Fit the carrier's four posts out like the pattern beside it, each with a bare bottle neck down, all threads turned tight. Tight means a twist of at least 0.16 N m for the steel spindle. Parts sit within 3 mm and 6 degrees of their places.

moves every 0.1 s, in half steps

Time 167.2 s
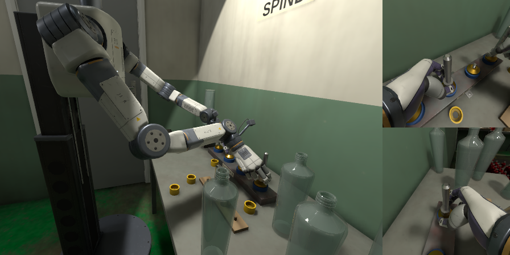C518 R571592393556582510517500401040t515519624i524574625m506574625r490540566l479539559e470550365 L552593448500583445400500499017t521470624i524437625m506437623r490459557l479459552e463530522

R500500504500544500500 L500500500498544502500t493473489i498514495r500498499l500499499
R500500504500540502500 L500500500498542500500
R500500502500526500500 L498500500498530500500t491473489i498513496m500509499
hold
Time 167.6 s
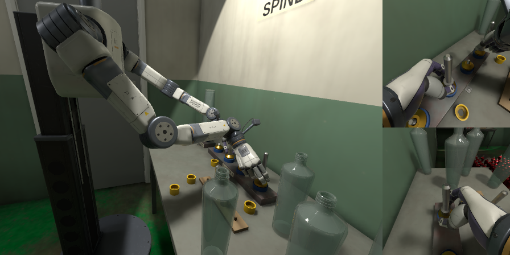C518 R571592393556583498496500400040t515519624i524574625m506574625r490540566l479539559e475547376 L553593448490583445402501519017t523471624i524438625m505439623r490457556l478458551e468526520

L494498500
Lt488472488m501507499
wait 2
R500498502 Lt487472488
R498498504
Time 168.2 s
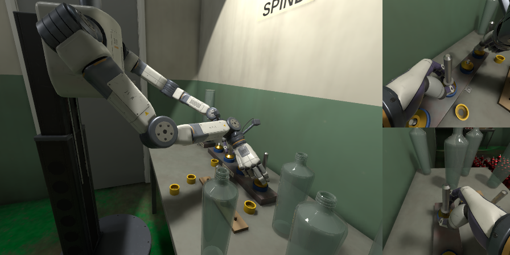C518 R571592393557582497495500400040t515519624i524574625m506574625r490540566l479539559e475547377 L553593448490583445402501520017t522470624i524437625m505439623r490457556l478458551e468526520

Lt486472488
hold
hold
hold
R496498498 L500500498t495486496i499507498m501504500
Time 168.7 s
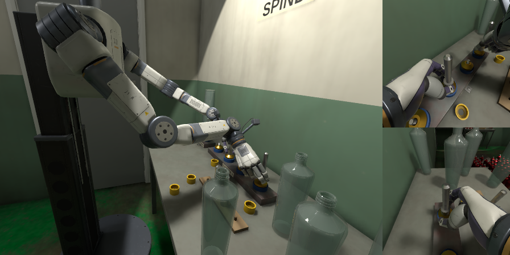C518 R571592394557582497495500400040t515519624i524574625m506574625r490540566l479539559e475547377 L552593448489583445402501520018t521471625i524437625m505438623r490457556l478458551e468526520

R494498494 L502498498t500499500i500501500m500501500
R494498494500496500500 L502500498498500502500t500502500i500498500m500498500
R498502496500492500500 L500500498498494502500t499503499i500495500m500495500
R500502498500478500500 L496502498500480502500t497509499i500489500m500487501r500501502l500501501e494500512
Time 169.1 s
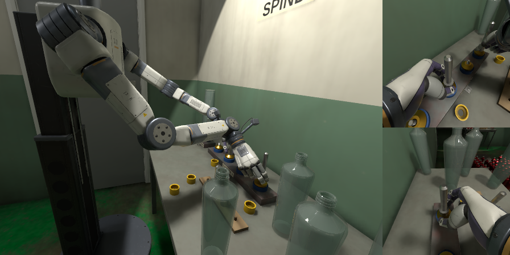C518 R570592393557582499497500400040t515519624i524574625m506574625r490540566l479539559e474548375 L553593448489583445402500519023t522474625i524435625m505437623r490457556l478458551e468526520

R500502496500468500500 L496500500500468502500t495510499m501486501r500503503l501503503e486506518
R500500494500460500500 L494500498500460500500t494507500i499494500m501492501r500501505l500501504
R500498496500458500500 L494498496500458500500t496502500i499498500m501498501r500501503l500501503
R500500494500450500500e477504426 L494500498500452500500t498499500r500499505l500500506
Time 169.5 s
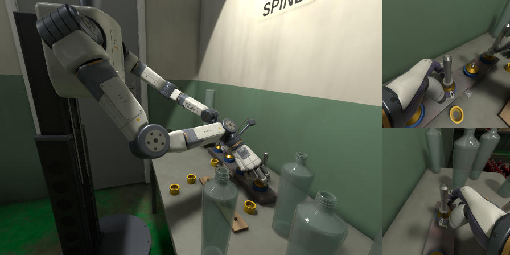C518 R570592393555583511520500402040t515519624i524574625m506574625r490540566l479539559e470551365 L552593448501583444400499497042t516483624i524426625m506425625r490459560l478460554e464529522

R502500494500442500500 L496500500500444500500t499498500r500501505
R502500492500436500500 L496500500500436498500r500501505
R504500494500430500500 L494500496500428498500
R506500492500412500500e492464386 L492500496500412500500e462574409
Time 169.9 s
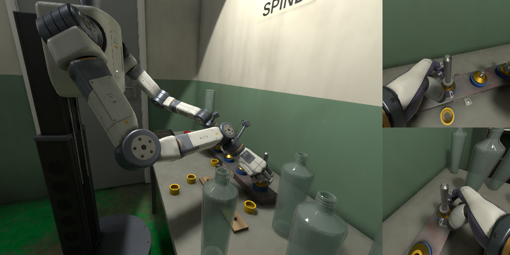C518 R570592393546583531557500418040t515519624i524574625m506574625r490540566l479539559e466550349 L552593448522583449409499459040t515481624i524426625m506425625r490460566l478460559e454543514

R508500492502406500500e508444382 L492500494500404500500e482554398
R506498490502430500500e512452414 L496498494502428498500e497530422
Re507474462
L500502500502492500500
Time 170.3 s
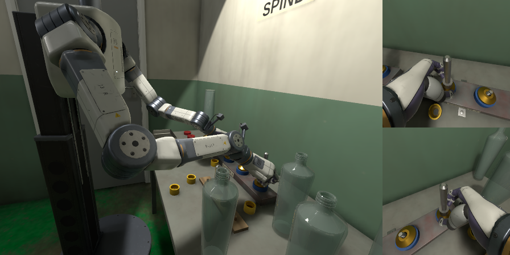C518 R570592392528583549587500450040t515519624i524574625m506574625r490540566l479539559e467542334 L552593448543583464436500423040t515481624i524426625m506425625r490460566l478460559e452550501

hold
R500500500
hold
hold
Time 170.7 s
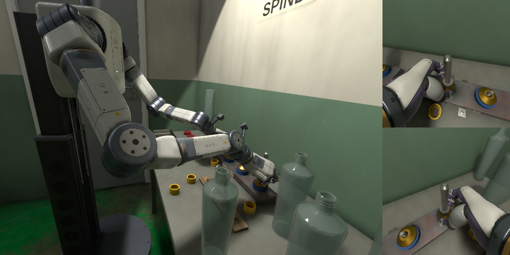C518 R570592392528583549587500450040t515519624i524574625m506574625r490540566l479539559e467542334 L552593448543583464436500423040t515481624i524426625m506425625r490460566l478460559e452550500

R502502496
hold
hold
L500500500
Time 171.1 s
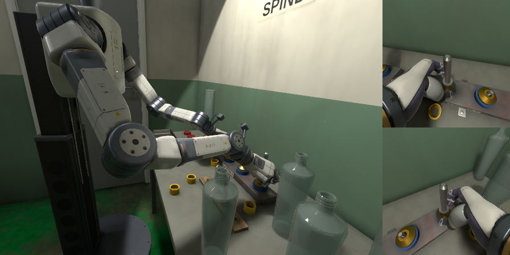C518 R570592392528583549587500450040t515519624i524574625m506574625r490540566l479539559e467542334 L552593448543583464436500423040t515481624i524426625m506425625r490460566l478460559e452550500

hold
hold
Lt500495500i500505500m500505500
hold
Li500505500m500505500
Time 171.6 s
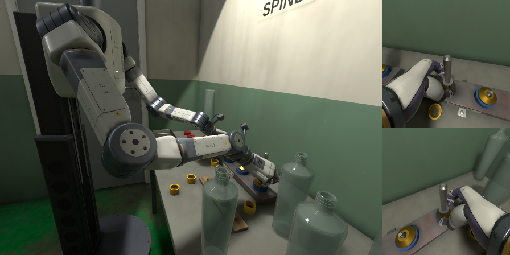C518 R570592392528583549587500450040t515519624i524574625m506574625r490540566l479539559e467542334 L552593448543583464436500423033t515478624i524429625m506429625r490460566l478460559e452550500

Lt500496500i500505500m500505500
Li500505500m500505500
Lt500496500i500505500m500505500
Lt500496500i500506500m500505500
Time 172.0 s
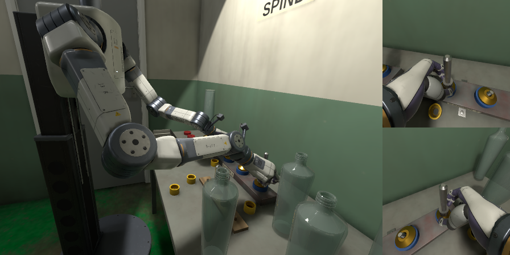C518 R570592392528583549587500450040t515519624i524574625m506574625r490540566l479539559e467542334 L552593448543583464436500423024t515474624i524435626m506434625r490460566l478460559e452550500

Lt500496500i500505500m500501500
Lt500499500i500501500
Lt501489497i499505498m500506498r500500499l501500499
Lt502479493i498510496m500511495r500500497l501500498
Lt502472490i498514495m499514494
R498500502500512500500 L500500500500514500500m499514494r500500497l501500497
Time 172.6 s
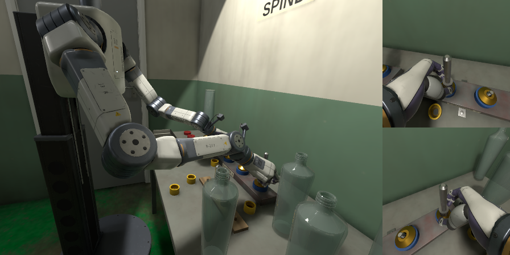C518 R570592392528583549587500450040t515519624i524574625m506574625r490540566l479539559e467542334 L552593448543583464436500423019t516471624i524438625m506436625r490460564l479460558e452550500

R496500504500536500500 L500500502500536500500t502473490i498514495m499515494r500500497
R494500510500558500500 L502502504498558500500l500500498
R494500512500566500500 L502502502498566500500m500514495r500500497l500500498e513460578
R496500512500568500500 L500502500498570502500
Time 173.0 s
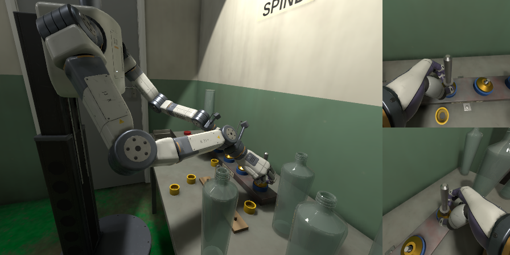C518 R570592393541583539568500427040t515519624i524574625m506574625r490540566l479539559e465549344 L552593448531583454417501445018t520472625i524438625m506439623r490460561l479460555e453546510

R498500508498570500500e516518592 L500500498498570502500t496472489m500510497r500500497l500499498
R498500506498566500500 L498500496498568502500
R500498506498558500500 L498498496496560500500t491471488m500507499r500499498l500499498
R500500506500552500500 L500500494498554500500
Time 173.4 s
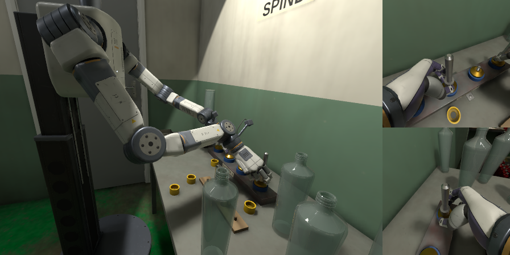C518 R570592393554583516529500404040t515519624i524574625m506574625r490540566l479539559e468551360 L552593449507583445401500487017t520470624i525435626m505440623r491460558l479459552e460534521

R502500504500548500500 L500500494498550502500i497518494l500499498
R502500504500544500500 L502500494498546502500t493474490m501507499r499499499e546444499
R502500502500540500500 L502500494498542500500
R502500502500534500500 L500500492498536500500t491473489r499499499
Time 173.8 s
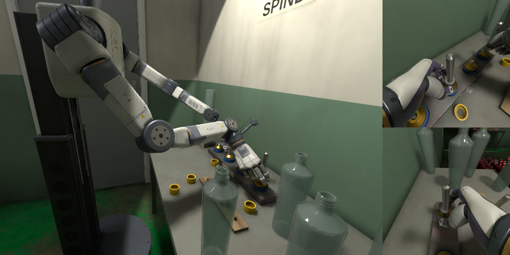C518 R571592393556583501501500400040t515519624i524574625m506574625r490540566l479539559e473549373 L552593450492583445401500514015t515469624i525435626m505442623r490459557l478458551e468524522

R502500500500522500500 L498498490498526500500m501504500r500498499
Lt501476490i496520492
hold
hold
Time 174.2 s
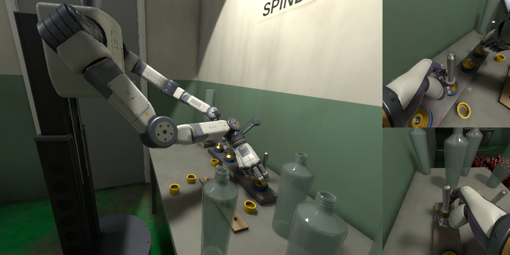C518 R571592393556583497495500400040t515519624i524574625m506574625r490540566l479539559e475547377 L553593450488583446402500521014t512468623i524435626m505442623r490457556l478458551e468525521

hold
hold
R498500500
R498498500 Lt503476491
hold
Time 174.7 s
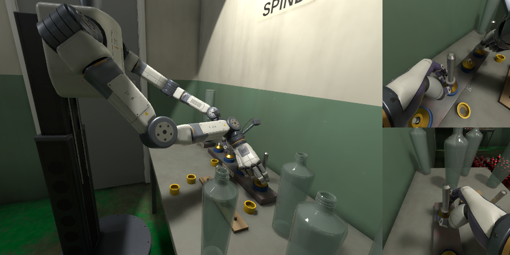C518 R571592394556583497495500400040t515519624i524574625m506574625r490540566l479539559e475547377 L553593450488583446402500521014t512468623i524435626m505442623r490457556l478458551e468525521

hold
Lt504476491i497521492m501502500
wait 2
Rt500498500i500502500m500502500 Lt503478492i497519493
R500498500 L494496488t501490497i499509497m500501500
R500496500 L494494488t500501500i500499500m500499500
R498492498500496500500 L496492486500502500500t500503500i500498500m500497500
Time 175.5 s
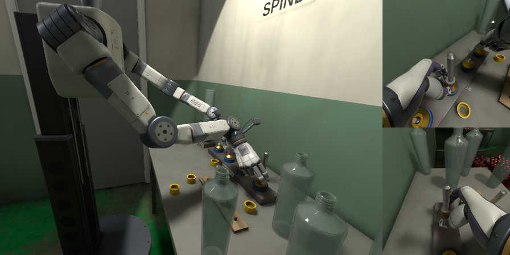C518 R571592394556583497495500400043t515518624i524576625m506576625r490540566l479539559e475547377 L552593450488583446402500521017t513469623i524433626m505442623r490457556l478458551e468525521

R496484492498480504500 L498482486504498498500t500505500i500496500m500495500
R494476488498460508500 L500470484508494496500t501513500i499489499m501484501r500501502l500501501
R496466488494446518500e487506422 L500456482516492494500t502512501i500488499m501480502r500502506l500502505
R500462492492440526500 L502448482524490492500i500492499m502481501r500501505l500501504
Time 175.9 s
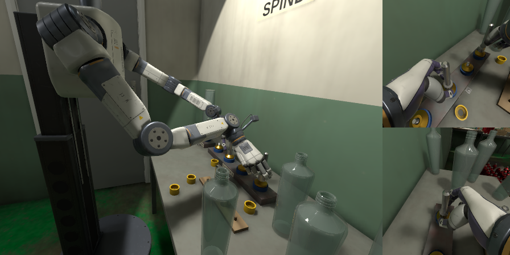C518 R570587392549587508520498402043t515518624i524576625m506576625r490540566l479539559e472549368 L552588448491587452402500518042t514481624i523422625m505425624r490459559l478460554e470520522

R506458496487436532500 L496460494532488493500i500499500m501494501r500501503l500501503
R510452500481424538500 L498454494540484491500i500502500m501501501r500502504l501502503
R512440502469408543500 L500442494550480489500i500503500l501502503
R510432502463400537500e541446433 L502428490552478489500
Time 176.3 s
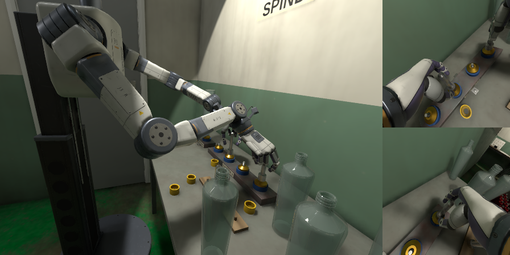C518 R570579393524596513560496420043t515518624i524576625m506576625r490540566l479539559e476544357 L552581448499596472400502509045t514483624i524423625m506423625r490460564l479462557e473514523

R506430500466400527500e535446433 L500426490544478493500i500501500r500500502l500500502
R502432500476420518500e525454440 L500428492532482497500
R502432502484444510500e519462460 L500432496520488498500r500499501l500499501
R500450504490470504500 L500450500512494500500r500499501l500499501
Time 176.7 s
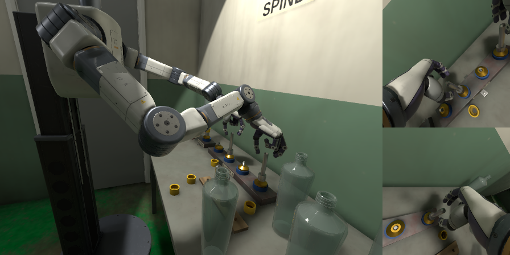C518 R571565392506600503594495465043t515518624i524576625m506576625r490540566l479539559e482535346 L553566447505600496400505497044t514483624i524424625m507423625r490460565l478461559e479507518

R500474502
L498494500
L500500498
R502500498502500500500
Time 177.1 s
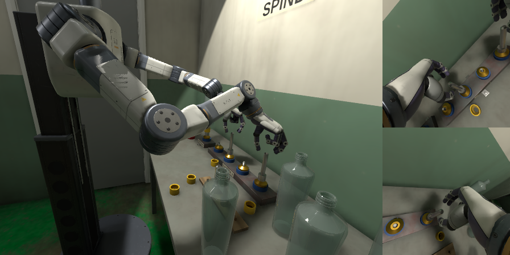C518 R571563393506600501595495468043t515518624i524576625m506576625r490540566l479539559e483534345 L552564447505600497400504497044t514483624i524424625m507423625r490460566l478461560e480505517

R500500500
hold
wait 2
L500500502
R502500502 L500500504
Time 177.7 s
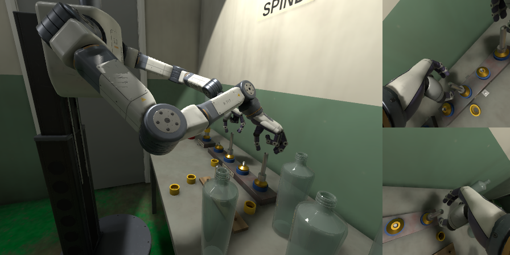C518 R571563393506600502595495468043t515518624i524576625m506576625r490540566l479539559e483534345 L552564447505600497400504497044t514483624i524424625m507423625r490460566l478461560e480505517

hold
hold
R500500500
hold
L500496500
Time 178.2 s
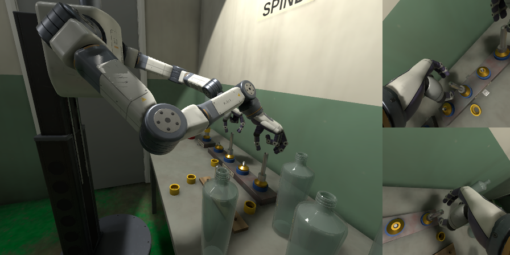C518 R571563393506600502595495468043t515518624i524576625m506576625r490540566l479539559e483534345 L552564448505600497400504497044t514483624i524424625m507423625r490460566l478461560e480505518

L500484500
L500474500
L500478500
hold
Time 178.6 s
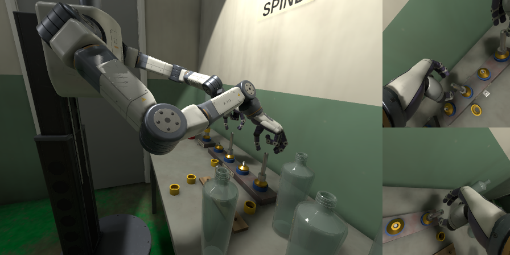C518 R571563393506600502595495468043t515518624i524576625m506576625r490540566l479539559e483534345 L552561448505600497400505497044t514483624i524424625m507423625r490460566l478461560e480503518

hold
hold
R498484498 L496496494500502500500t501495500i500505500m500505500
R494468496500498500500 L490492484500504500500
R484464488498496500500 L481494464500508500500m500505500
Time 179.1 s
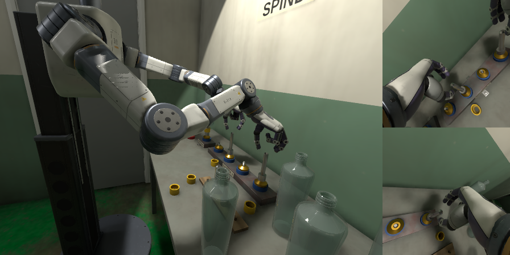C518 R570561393506600502595495468043t515518624i524576625m506576625r490540566l479539559e483533345 L552560447505600497400505498038t515480624i524427625m507427625r490460566l478461560e480503518

R472476481498492500500 L471504445502512500500t500499500i500500501m500501500
R455484467498488502500 L459516421502516500500t500492499i500503500m500504499r500500499l501500499
R439486457500484502500 L452522403502518500500t500498500i500502500m500501500r499500500l501500500
R417484441500480504500 L448528389502516500500t500492499i500505499m500505499r500500499l500500499
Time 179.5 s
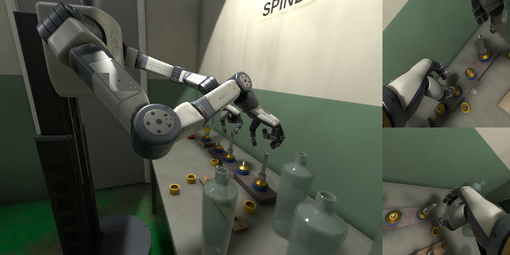C518 R563557387505600501597495475043t515518624i524576625m506576625r490540566l479539559e479533336 L545562434504600498400504507029t515474624i524430625m506431625r490460566l479461559e482506512

R401482430500476504500e428486391 L446534381502516500500t500502500i500501500m500499500r500500501l500500501e517524420
R387476420498472504500e414468376 L446538377502514500500i500499500m500499500e514524410
R381476418498470504500e402450370 L446540379502514500500i500498500e510524408
R379476418498472504500 L450538387500512500500i500499500e504526408
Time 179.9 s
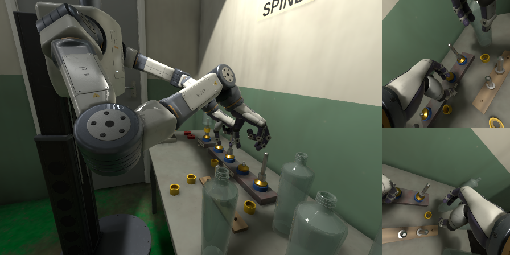C518 R546553375504600501599497489043t515518624i524576625m506576625r490540566l479539559e464528315 L537568414504600499401504516030t515475624i524431625m506430625r490460566l479461560e485510496

R385478420498472504500 L458536401500510500500e493536418
R399478430500476504500 L467526421500506500500e483544434
R415482442500478504500 L473524440500504500500e483540446
R437488457500484504500 L481522456500504500500e487528460
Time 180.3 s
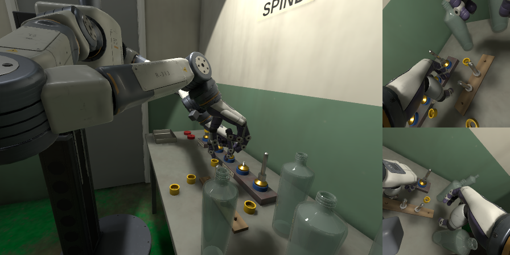C518 R526549361502600500600498506043t515518624i524576625m506576625r490540566l479539559e445509294 L529574396504600499402504522031t515476624i524430625m507430625r490460567l479461560e483517482

R455496469500488502500 L487528468e485530470
R474514482500492502500 L494546482e474544478
R486530490 L498562492
R494528498 L500568500
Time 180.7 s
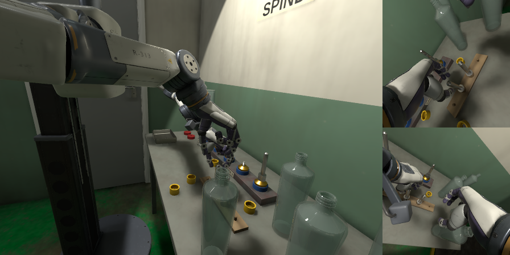C518 R517550356500600500599500514043t515518624i524576625m506576625r490540566l479539559e439494289 L527582391503600499403503523031t515476624i524430625m507430625r490460567l479461560e479524477

R498516498 L500558500
L500536500
hold
hold
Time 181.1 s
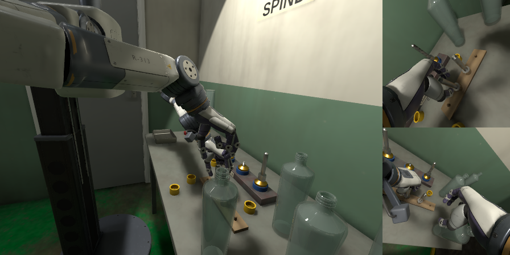C518 R517552355500600500599500514043t515518624i524576625m506576625r490540566l479539559e438494289 L527590391504600499403504523031t515476624i524430625m507430625r490460567l479461560e477528476

hold
Lt500496500i500505500m500504500
L500500500
Li500505500m500505500
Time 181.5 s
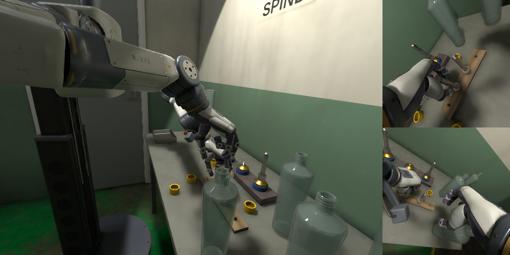C518 R517552355500600500599500514043t515518624i524576625m506576625r490540566l479539559e438494289 L527590391504600499403504523025t515474624i524434625m506433625r490460567l479461560e477528476

Lt500497500i500505500m500505500
Lt500497500i500505500m500505500
Li500505500m500505500
Lt500497500i500505500m500505500
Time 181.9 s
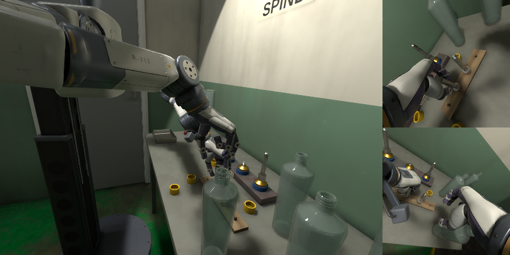C518 R517552355500600500599500514043t515518624i524576625m506576625r490540566l479539559e438494289 L527590391504600499403504523016t515470624i524440625m506439625r490460567l479461560e477528476

Lt500497500i500505500m500505500
Lt500497500i500505500m500505500
Lt500501500i500505500m500505500
Lt499500500i500501500m500501500
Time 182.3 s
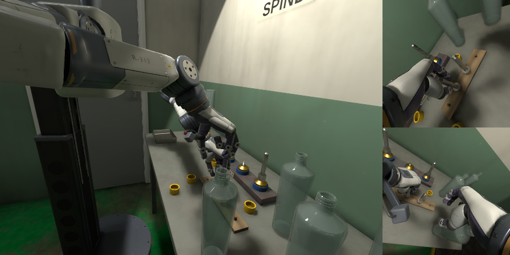C518 R517552355500600500599500514043t515518624i524576625m506576625r490540566l479539559e439494289 L527590391504600499403504523010t515470624i524444626m507444626r490460567l479461560e477528476

L498490500t500495499i499502499m500501499r500500499l500500499
L498472500t501489497i499503498m500502498r500500497l500500497
L500450504t501487497i499505498m499504498l501500497
L502432508500496500500t501489497m499505498r500500497e520472514
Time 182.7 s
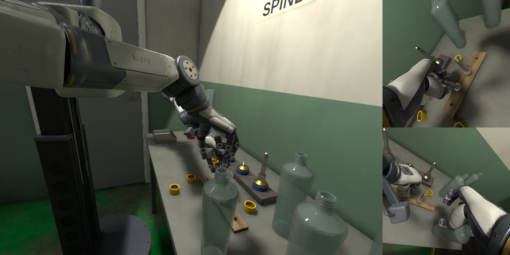C518 R517553355500600500599500514043t515518624i524576625m506576625r490540566l479539559e438494289 L527584391504600499403504523008t515467624i524444625m506443625r490460564l479461557e478527477

L504436516500490500500i499506498m499506497r500500497l501499497e518472516
L506454524500484500500t501490497i498507497r500500497
L507476534500478500500r500500497
L509486544500472500500i498507498r500500497l500500498
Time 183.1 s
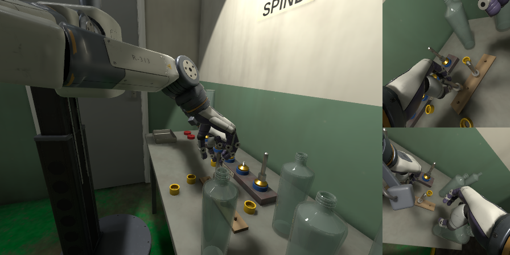C518 R517552355500600500599500514043t515518624i524576625m506576625r490540566l479539559e438494289 L528577395504600499401504514007t515467624i524444625m506444625r490460561l479460555e480523480

L511490556500464500500
L515488572502454500500m500505498r500499497l500500498
L518484586502444500500e498504526
L520482598502436500500e499500528
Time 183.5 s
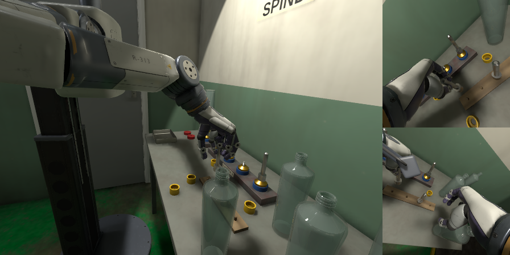C518 R517552355500600500599500514043t515518624i524576625m506576625r490540566l479539559e438494289 L530574410504600501402504481007t515467624i524445626m506444625r490459558l479460552e479524484

L522482604500434500500r499499498l500499499e497502528
L522480604500432500500e498502526
L522482606502432500500e498502524
L522482606502432500500e498502520
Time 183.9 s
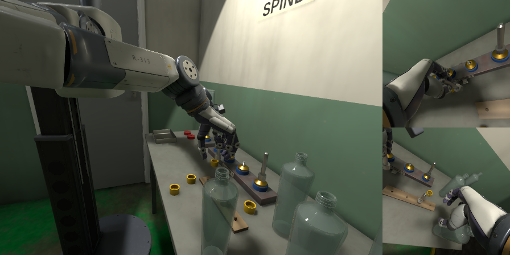C518 R517553355500600500599500514043t515518624i524576625m506576625r490540566l479539559e438494289 L534571430503600502419504441007t515467624i524445626m506444625r490458556l478459552e479525490

L522482606502432500500e498500520
L522480606502432500500e498498518
L522482606502432500500e502494518
L522482606502432500500e515464528
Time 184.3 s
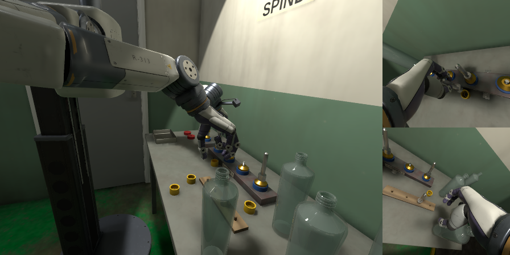C518 R517552355500600500599500514043t515518624i524576625m506576625r490540566l479539559e438494289 L538568450502600504452504412007t515467624i524445626m506444625r490458556l478459552e478525494

L520482600500434500500e529434537
L520480596500438500500e533418539
L517482582500448500500e525432530
L515486566500458500500e518452518
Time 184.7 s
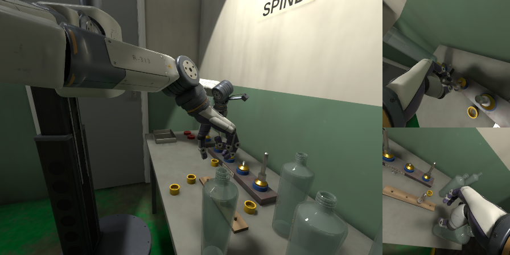C518 R517553355500600500599500514043t515518624i524576625m506576625r490540566l479539559e438494289 L542565467501600504489504401007t515467624i524445626m506444625r490458556l478459552e483513500

L509492548500468500500e512468510
L507500538500476500500e510474506
L505514528502482502500e506480500
L504532518e506486494
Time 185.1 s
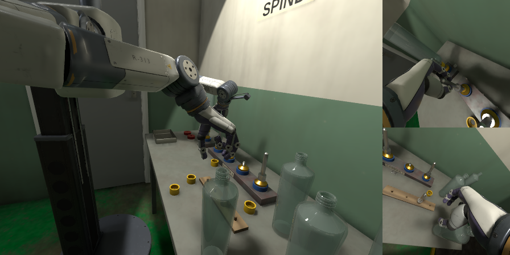C518 R517552355500600500599500514043t515518624i524576625m506576625r490540566l479539559e438494289 L543566474499600505504505400007t515467624i524445626m506444625r490458556l478459552e485507502

L502534506500496500500e504496492
R500500500 L500522502e502502496
Le500502500
hold
